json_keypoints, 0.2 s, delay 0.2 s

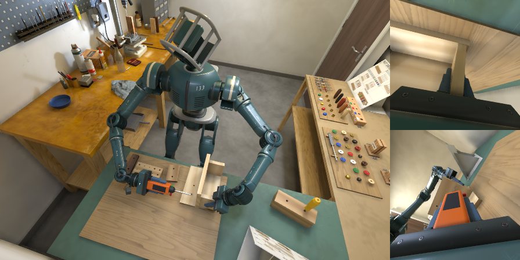R 538 -3 114, 0 100 -1, 64 -1 -77, 42. L 538 220 78, 0 -61 -79, 100 0 0, 18. Base. Camera 910 202 978, -66 -13 -74, -24 97 5
{"right": {"points": [538.2, -122.7, 115.2, 518.4, -2.5, 137.9, 558.0, -2.9, 90.4]}, "left": {"points": [538.3, 293.8, 172.8, 557.1, 220.2, 78.1, 519.5, 220.2, 78.0]}, "base": [0.0, 0.0, 0.000]}

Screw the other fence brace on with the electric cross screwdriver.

{"right": {"points": [539.0, -122.4, 135.7, 522.3, -2.3, 154.7, 555.5, -2.6, 114.8]}, "left": {"points": [537.4, 293.1, 171.8, 569.3, 219.5, 77.1, 505.6, 219.5, 77.0]}}
